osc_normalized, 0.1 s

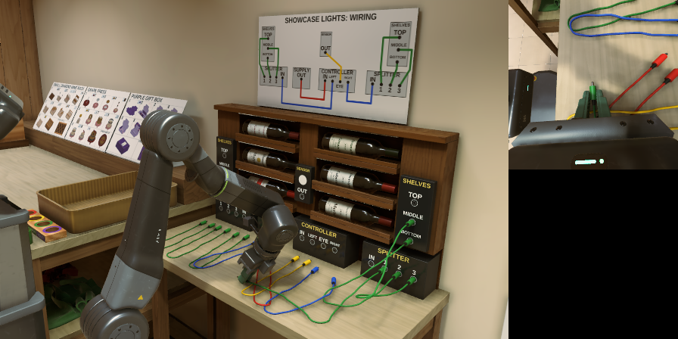R 460 -6 796, -2 53 -85, 100 3 0, 12. Base. Camera -347 -797 1414, 70 66 -26, 69 -72 1

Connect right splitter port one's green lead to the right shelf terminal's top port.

[0.000, 0.000, 0.000, 0.000, 0.000, 0.000, 0.99, 0.000, 0.000, 0.000]
